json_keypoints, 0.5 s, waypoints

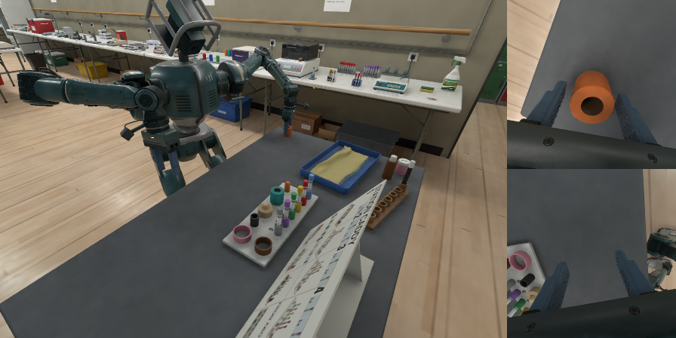R 427 -243 913, 18 0 -98, -92 -35 -17, 60. L 174 474 770, 1 0 -100, 57 -82 0, 64. Base. Camera 1098 -404 1333, -68 49 -55, 57 82 1
{"right": {"points": [406.3, -243.5, 1031.5, 464.4, -229.1, 920.0, 390.5, -257.1, 906.7]}, "left": {"points": [172.3, 473.9, 889.8, 197.4, 439.9, 769.9, 149.7, 508.9, 769.7]}, "base": [0.0, 0.0, 0.000]}

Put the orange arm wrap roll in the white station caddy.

{"right": {"points": [405.5, -243.4, 1030.7, 463.8, -229.6, 919.3, 389.7, -257.0, 906.0]}, "left": {"points": [172.9, 474.8, 890.6, 195.3, 443.0, 770.8, 151.9, 506.0, 770.4]}, "base": [0.0, -0.1, 0.001]}
